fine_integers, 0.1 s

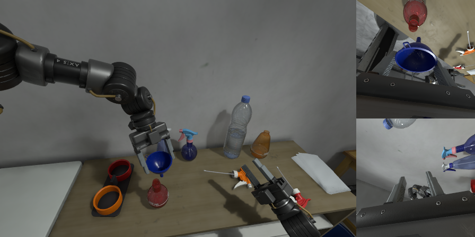R 505 -212 193, 68 59 44, 23 39 -89, 46. L 455 100 235, -32 -33 -89, 66 -75 4, 84. Camera 129 8 630, 83 8 -56, 10 -100 0
50530,-21242,19341,-10024,5463,-6356,4648,45487,10006,23533,26932,10032,-6249,8415

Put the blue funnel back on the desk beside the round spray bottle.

50552,-21205,19341,-10030,5465,-6357,4647,46926,6080,24796,23510,12732,-6389,8063
